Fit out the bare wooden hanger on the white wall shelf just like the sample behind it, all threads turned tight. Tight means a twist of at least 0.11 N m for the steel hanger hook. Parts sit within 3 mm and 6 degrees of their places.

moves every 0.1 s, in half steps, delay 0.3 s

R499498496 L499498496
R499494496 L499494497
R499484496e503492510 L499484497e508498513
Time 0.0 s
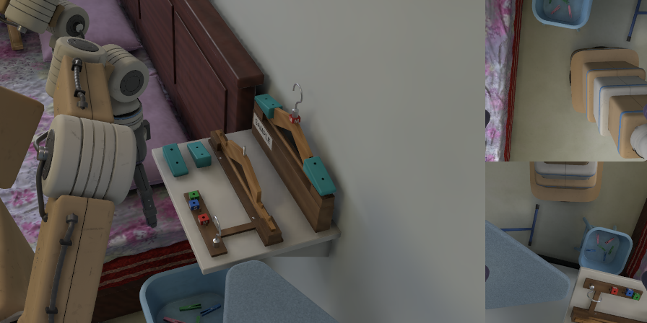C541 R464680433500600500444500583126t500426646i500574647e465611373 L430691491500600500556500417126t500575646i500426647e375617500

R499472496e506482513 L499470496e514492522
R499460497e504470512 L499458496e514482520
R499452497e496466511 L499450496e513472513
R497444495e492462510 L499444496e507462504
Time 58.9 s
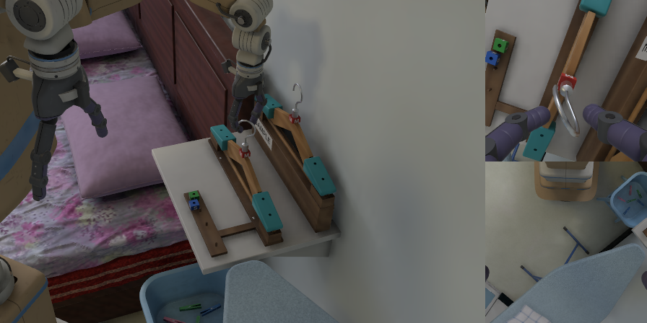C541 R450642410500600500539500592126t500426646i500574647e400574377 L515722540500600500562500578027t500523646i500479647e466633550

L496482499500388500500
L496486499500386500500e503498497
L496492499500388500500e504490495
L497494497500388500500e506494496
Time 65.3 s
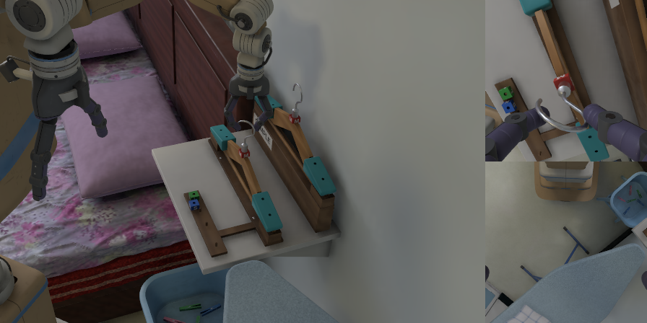C541 R450642410500600500539500592126t500426646i500574647e400574377 L515724540500600500598500482028t500523646i500478647e467632549

L496494499501520498500
L496490499501432498500
L496488499500392500500
L494486498500384500500
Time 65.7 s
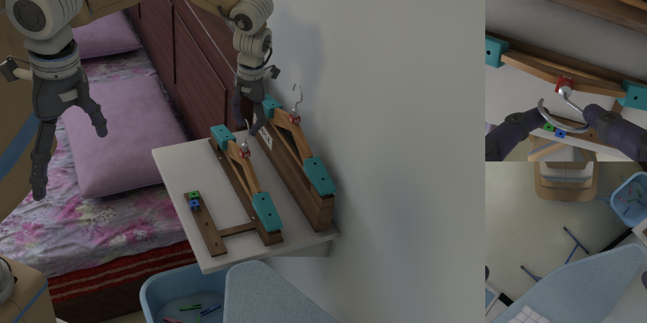C541 R450642410500600500539500592126t500426646i500574647e400574377 L515724540500600500560500420028t500523646i500478647e467631549

L496482499500384500500
L496480499500382500500
L496480499500382500500
L496482499500382500500
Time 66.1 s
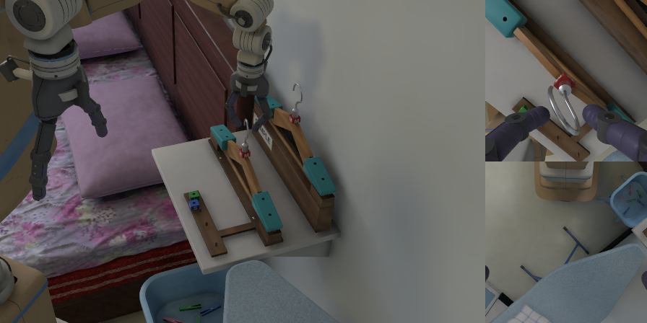C541 R450642410500600500539500592126t500426646i500574647e400574377 L515723540500600500596500473027t500522646i500478647e466632550

L496484499500382500500e503496499
L494486498500384500500e503496497
L497490497500384500500e505500497
L496494499500384500500e504496495
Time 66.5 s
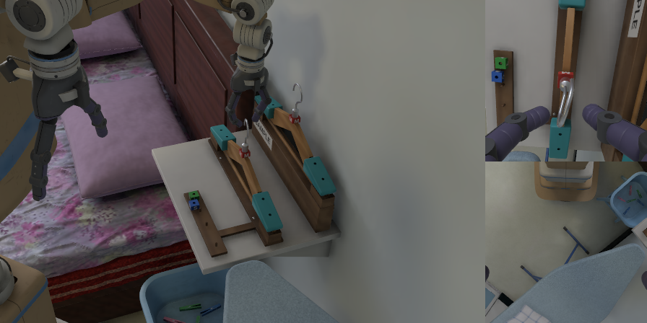C541 R450642410500600500539500592126t500426646i500574647e400574377 L515719540500600500582500558027t500522646i500478647e466633551

L496496499500384500500
L497500497500382500500
L496518499500382500500
L496532499500398500500
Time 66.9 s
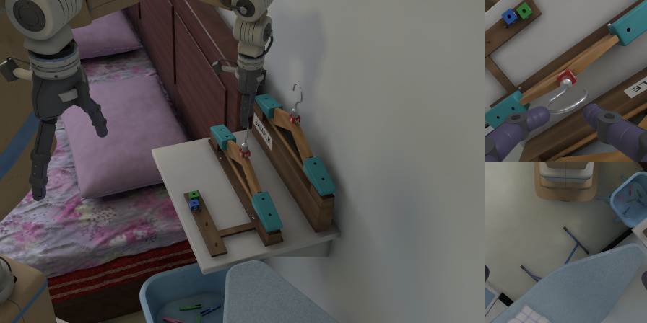C541 R450642410500600500539500592126t500426646i500574647e400574377 L515718540500600500509500600027t500522646i500478647e466632551

L496528499500484500500
L496514499500570500500
L496504499500610500500e504492493
L497498497498622499500
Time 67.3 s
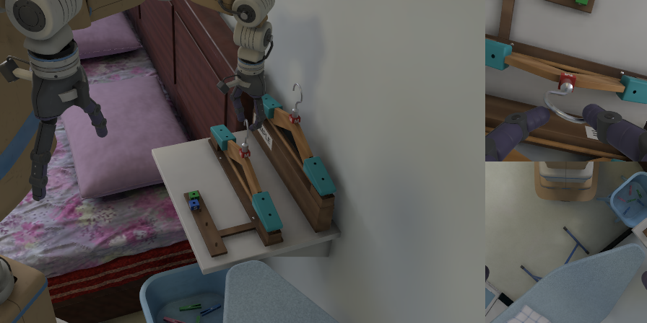C541 R449642410500600500539500592126t500426646i500574647e400574377 L515722540500600500432499573027t500522646i500478647e466634550

L496494499498618499500
L494496498500622500500
L496496499501622498500
L496496499501620498500
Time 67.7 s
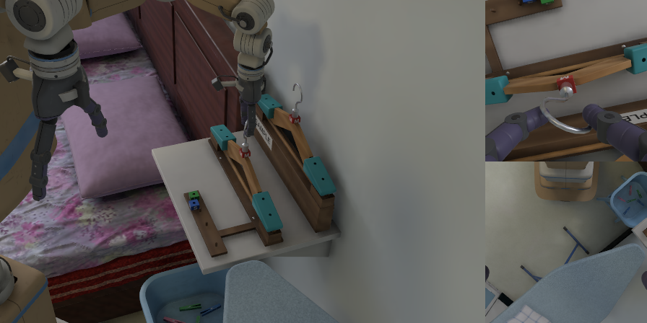C541 R449642410500600500539500592126t500426646i500574647e400574377 L515724540500600500492500600028t500522646i500478647e467634550

L496496499500622500500
L497496497500620500500
L497496497500618500500
L497496497500620500500
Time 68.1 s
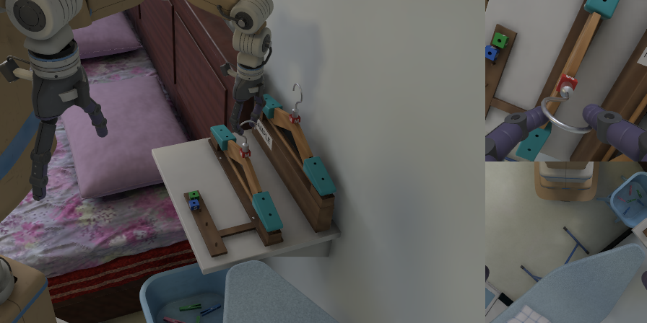C541 R450642410500600500539500592126t500426646i500574647e400574377 L515724540500600500573500568028t500522646i500478647e467633550

L496496499501622498500
L496496501501604498500
L496494501500520500500
L496492499500434500500
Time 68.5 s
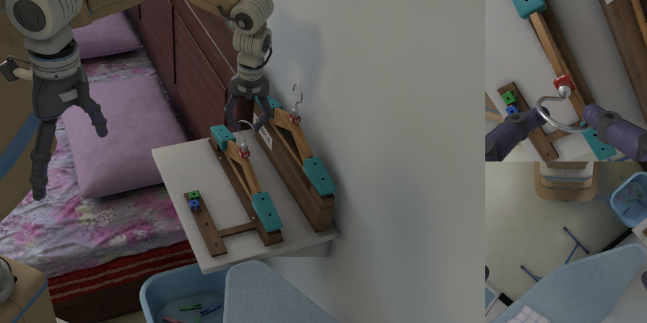C541 R450642410500600500539500592126t500426646i500574647e400574377 L515724540500600500599500485027t500522646i500478647e467632549

L496488499500392500500
L496484499500384500500
L494482498500384500500e501496498
L496482499500384500500e503492497
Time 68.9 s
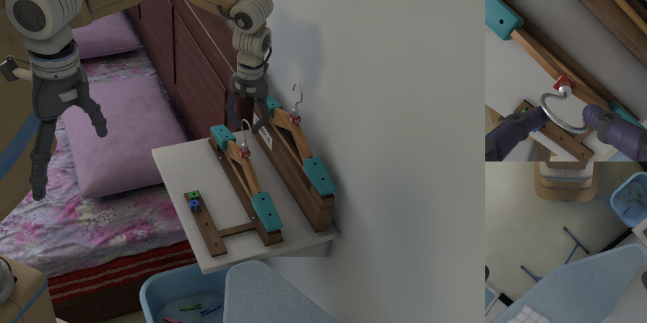C541 R449642410500600500539500592126t500426646i500574647e400574377 L515724540500600500595500468027t500522646i500478647e467633550

L496480499500384500500
L496480499500384500500
L496484499500384500500
L496486499500382500500
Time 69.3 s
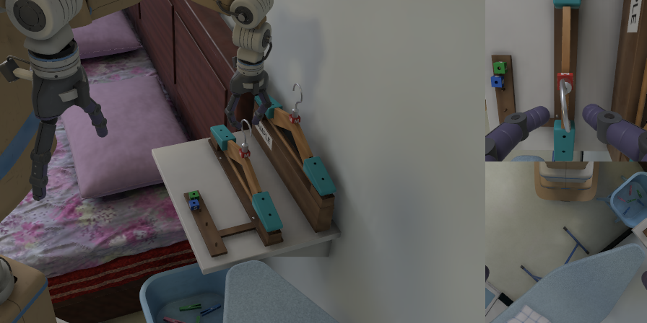C541 R450642410500600500539500592126t500426646i500574647e400574377 L515721540500600500585500552027t500522646i500478647e466632550

L496490499500384500500
Re502504507 L497494497500382500500e506494494
L497496497500380500500
L496502499500380500500
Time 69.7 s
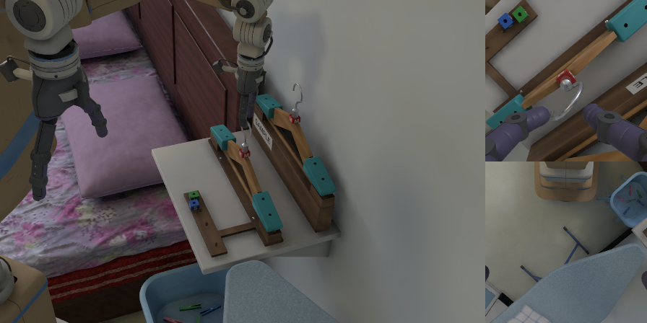C541 R450642410500600500539500592126t500426646i500574647e400574377 L515718540500600500505500600027t500522646i500478647e466633551

L496524501500382500500
L496540499500392500500
L496530499500430500500
hold
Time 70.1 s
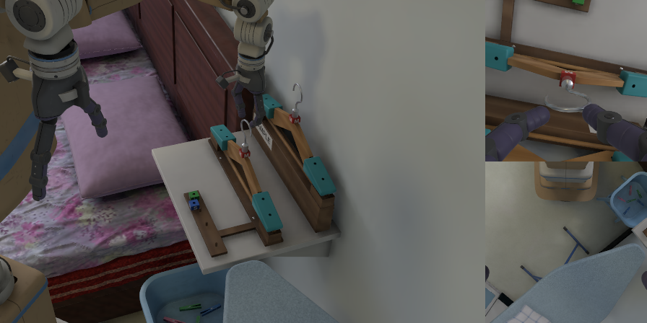C541 R449642410500600500539500592126t500426646i500574647e400574377 L515718540500600500433499574027t500522646i500478647e466633550

hold
hold
hold
L497496497500544500500
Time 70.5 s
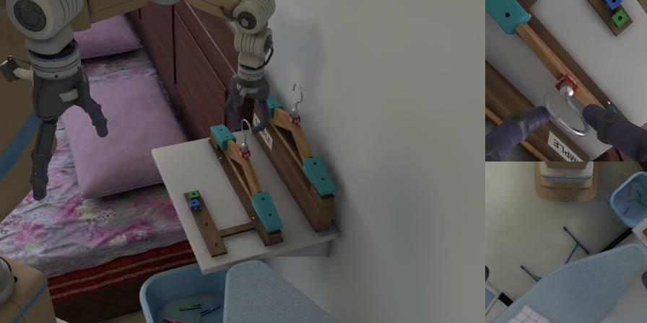C541 R450642410500600500539500592126t500426646i500574647e400574377 L515725540499600500405499531027t500522646i500478647e467636550

L497496497500588500500e504488493
L496496499500606500500
L496496499500606500500
L496496499498608499500
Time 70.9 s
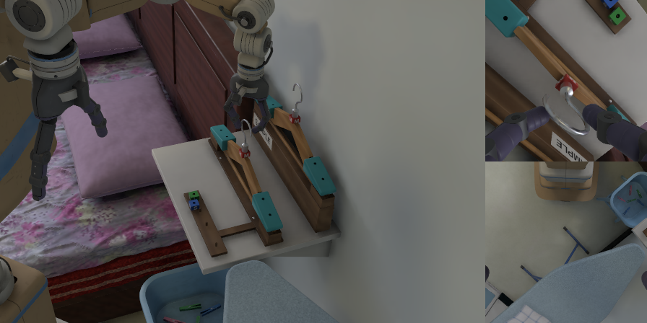C541 R449642410500600500539500592126t500426646i500574647e400574377 L515724540499600500410499543027t500522646i500478647e467635550

L496496499500606500500
L496496499500606500500
L496496499500606500500
L496496499500608500500
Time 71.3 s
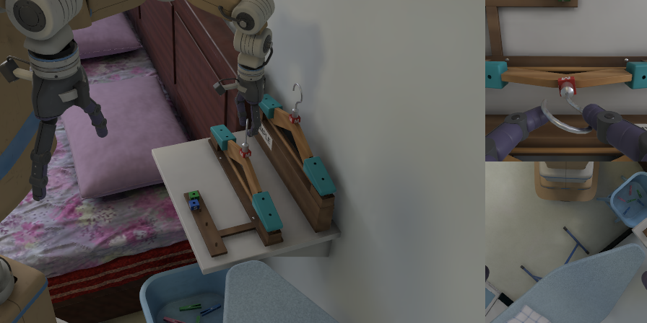C541 R450642410500600500539500592126t500426646i500574647e400574377 L515724540500600500469500595028t500522646i500478647e467634550

L496496499501610498500e501488496
L496496499501606498500
L496494499500606500500
L495496496500606500500
